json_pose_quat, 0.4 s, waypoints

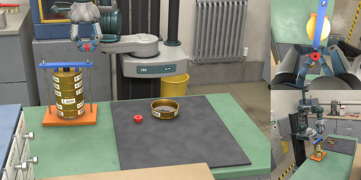R 413 -256 293, 1 0 -100, -78 63 -1, 27, tips 0 -22 157, 20 0 157, 0 24 157, -26 0 157. Base. Camera 1612 -211 707, -89 10 -45, 11 99 0
{"arm": {"position": [0.413, -0.256, 0.293], "rotation": [0.002, -0.431, 0.902, -0.002], "gripper": 0.027, "thumb": [0.000, -0.022, 0.157], "index": [0.020, 0.000, 0.157], "middle": [0.000, 0.024, 0.157], "ring": [-0.026, 0.000, 0.157]}, "base": [0.000, 0.000, 0.000]}

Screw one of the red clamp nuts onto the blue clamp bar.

{"arm": {"position": [0.413, -0.257, 0.288], "rotation": [0.001, -0.430, 0.903, -0.001], "gripper": 0.012, "thumb": [0.000, -0.013, 0.154], "index": [0.005, 0.000, 0.150], "middle": [0.000, 0.009, 0.150], "ring": [-0.011, 0.000, 0.151]}}
